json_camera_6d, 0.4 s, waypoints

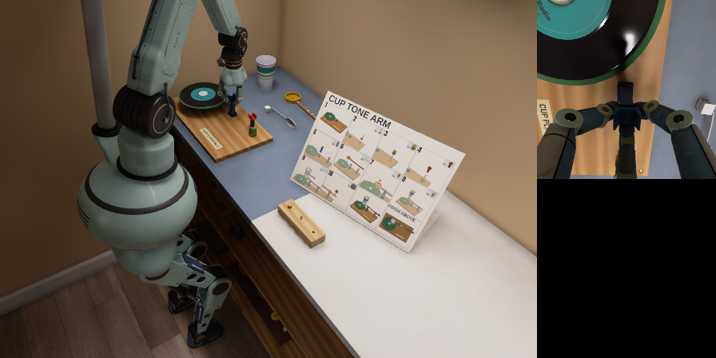R -127 -282 1483, -5 69 72, 99 -3 10, 8, tips 0 -15 147, 12 7 146, -5 4 146. Base. Camera 1716, 3 -73 -69
{"arm": {"position": [-0.127, -0.282, 1.483], "rotation": [-0.090, -0.725, 0.683, 0.995, -0.029, 0.100], "gripper": 0.008, "thumb": [0.000, -0.015, 0.147], "index": [0.012, 0.007, 0.146], "middle": [-0.005, 0.004, 0.146]}, "base": [0.000, 0.000, 0.000]}

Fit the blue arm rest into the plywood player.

{"arm": {"position": [-0.127, -0.282, 1.483], "rotation": [-0.090, -0.725, 0.683, 0.995, -0.029, 0.100], "gripper": 0.023, "thumb": [0.000, -0.028, 0.146], "index": [0.022, 0.013, 0.146], "middle": [-0.018, 0.011, 0.146]}, "base": [0.000, 0.000, 0.000]}
